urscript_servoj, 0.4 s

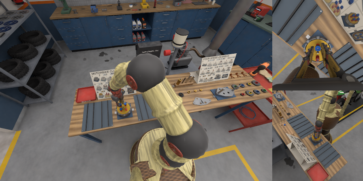R joints -29 9 38 99 0 33 161, 464 242 119, 0 0 -100, 74 -67 0, 27. Torso joints 321. Base. Camera 47 181 925, 55 -11 -83, -20 -98 0
servoj([-0.5070, 0.1605, 0.6601, 1.7358, 0.0008, 0.5781, 2.8098])
rq_move(202)
set_torso([0.321])
set_base([0.000, 0.000, 0.0000])

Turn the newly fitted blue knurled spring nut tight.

servoj([-0.5059, 0.1479, 0.6511, 1.7400, 0.0000, 0.5980, 2.5193])
